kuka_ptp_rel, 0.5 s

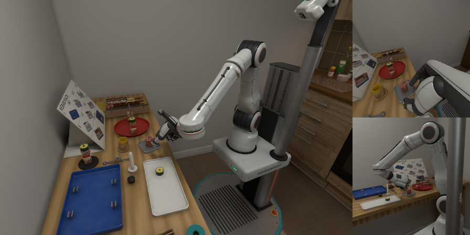R joints -21 9 116 -82 99 153, 548 -59 952, 52 -42 -74, -61 -79 1, 25, tips 21 34 177, 22 99 178, 9 62 105, -14 57 94, -30 55 84. Torso joints 397. Base. Camera 768 667 1481, -36 -80 -48, -91 40 0

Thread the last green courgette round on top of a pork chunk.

PTP_REL {A1 -10.29, A2 15.49, A3 -17.16, A4 1.02, A5 20.52, A6 2.43}
